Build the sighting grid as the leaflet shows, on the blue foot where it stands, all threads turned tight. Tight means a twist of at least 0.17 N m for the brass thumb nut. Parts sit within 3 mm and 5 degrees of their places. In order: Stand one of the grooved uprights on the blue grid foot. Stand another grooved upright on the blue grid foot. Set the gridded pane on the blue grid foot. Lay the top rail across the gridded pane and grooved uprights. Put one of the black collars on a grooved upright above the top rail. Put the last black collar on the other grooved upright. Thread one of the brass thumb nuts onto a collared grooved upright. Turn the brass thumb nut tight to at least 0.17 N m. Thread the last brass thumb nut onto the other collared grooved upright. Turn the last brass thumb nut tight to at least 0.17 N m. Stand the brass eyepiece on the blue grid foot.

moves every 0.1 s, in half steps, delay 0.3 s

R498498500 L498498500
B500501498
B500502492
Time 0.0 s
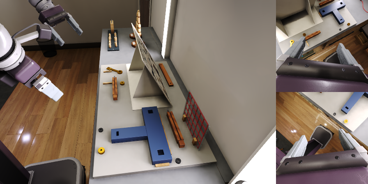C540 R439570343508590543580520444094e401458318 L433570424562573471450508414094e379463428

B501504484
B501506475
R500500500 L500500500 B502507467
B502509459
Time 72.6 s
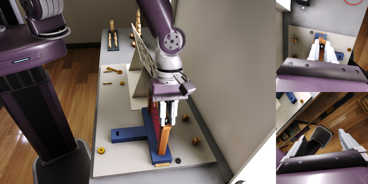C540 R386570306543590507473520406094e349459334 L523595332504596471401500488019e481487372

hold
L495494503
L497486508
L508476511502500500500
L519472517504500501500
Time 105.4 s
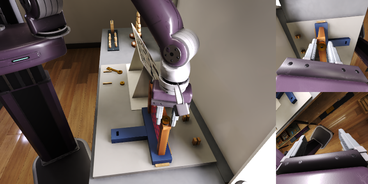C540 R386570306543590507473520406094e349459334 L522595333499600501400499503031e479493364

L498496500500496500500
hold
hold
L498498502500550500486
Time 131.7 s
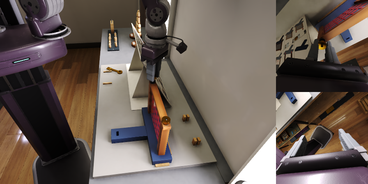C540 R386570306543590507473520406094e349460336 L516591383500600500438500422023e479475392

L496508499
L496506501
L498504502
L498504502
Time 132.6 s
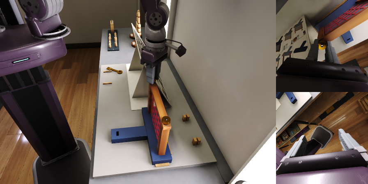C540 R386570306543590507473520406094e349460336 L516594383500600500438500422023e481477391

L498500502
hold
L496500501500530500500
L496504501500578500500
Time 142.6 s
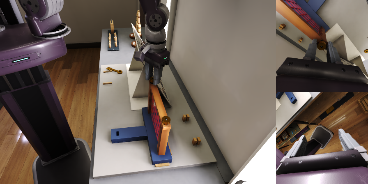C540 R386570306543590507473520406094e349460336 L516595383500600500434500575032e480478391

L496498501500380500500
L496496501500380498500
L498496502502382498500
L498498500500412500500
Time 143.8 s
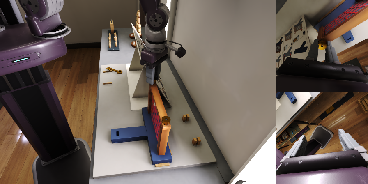C540 R386570306543590507473520406094e349460336 L516595383500600501432500426024e480478391

L496498501500618500500
L496498499500622500500
L496498499500620502500
L498498502500620502500
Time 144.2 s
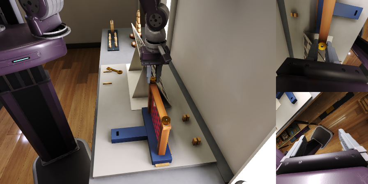C540 R386570306543590507473520406094e349460336 L516595383500600500400500502024e480478392

L498498502500620502500
L496498501500620500500
L496498501500618500500
L496498501500620502500
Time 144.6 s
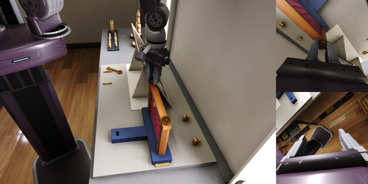C540 R386570306543590507473520406094e349460336 L516595383500600500439500580024e480478391

L498498502500620502500
L498498502500622500500
L496498501500620500500
L495498503500620500500
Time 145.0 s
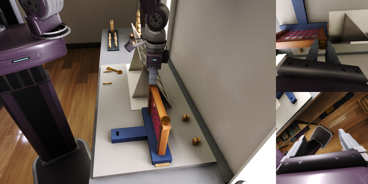C540 R386570306543590507473520406094e349460336 L516595383500600500512500599024e480478391

L495498503500622500500
L497498504500620500500
L497498504500620502500
L497498504500618502500
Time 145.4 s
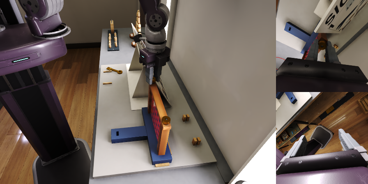C540 R386570306543590507473520406094e349460336 L516595383500600501591500542024e479478391

L495498503500620500500
L495498503500620500500
L498498502500622502500
L498498502500610502510
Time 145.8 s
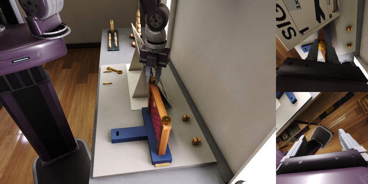C540 R386570306543590507473520406094e349460336 L516595383500600500590500456024e479478391

L498498502500554500508
L498498502500492500500
L498498502500464500500
L498498502500460500500
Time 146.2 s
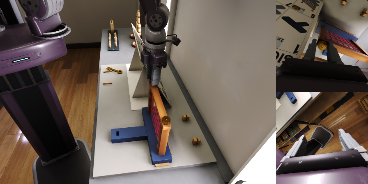C540 R386570306543590507473520406094e349460336 L516595383500600500529500404033e479479391

L498498500500460500500
L498498500500454500500
L498498500500426498500
L498498502500398498500
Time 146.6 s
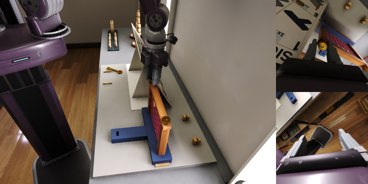C540 R386570306543590507473520406094e349460336 L516595383500600500551500414032e479479392

L498496502500384500500
L498496502500380500500
L498498500500380500500
L498498500500380500500
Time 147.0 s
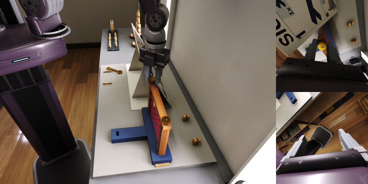C540 R386570306543590507473520406094e349460336 L516595383500600500591500459032e479479392

L498498502500380500500
L496498501500380500500
L496498501500380500500
Re500500502 L498498500500380500500e507496497
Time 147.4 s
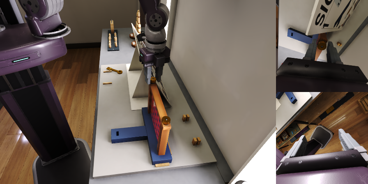C540 R386570306543590507473520406094e349460336 L516595383500600500589500546032e479479392

L498498500500380500500
L498498502500380500500
L498498502500380500500
L498498500500382500500
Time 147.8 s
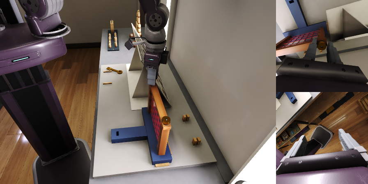C540 R386570306543590507473520406094e349460336 L516595383500600500530500595032e480478392

L496498499500380500500
L498498502500380500500
L498496502500380500500
L498498502500380500500
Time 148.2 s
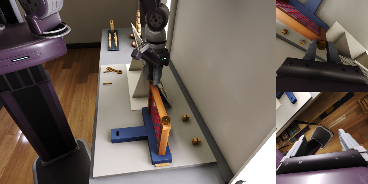C540 R386570306543590507473520406094e349460336 L516595383500600500436500576032e480478391

L498498500500382498500
L498498500502380498500
L498496500500380500500
L498498502500388500500
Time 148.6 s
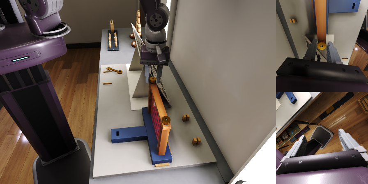C540 R386570306543590507473520406094e349460336 L516595383500600500400500497032e480478392

L498498502500430500500
hold
hold
hold
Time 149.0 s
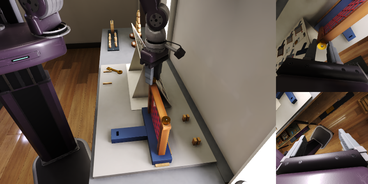C540 R386570306543590507473520406094e349460336 L516595383500600500434500424032e480478392

L498498502500550500486
L498498502500600500500
L498498500500618500500
L496498499500620500500
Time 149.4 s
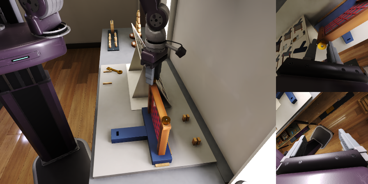C540 R386570306543590507473520406094e349460336 L516595383500600500434500425031e480478392

L496498501498620500492
L496498501498620500500
L498498500500618502500
L498498500500620502500
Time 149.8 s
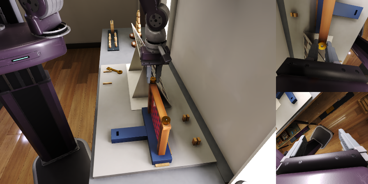C540 R386570306543590507473520406094e349460336 L516595383500600501400500491023e480478391

L496498501500622502500
L496498501500620500500
L496498501500620500500
L496498501500618502500
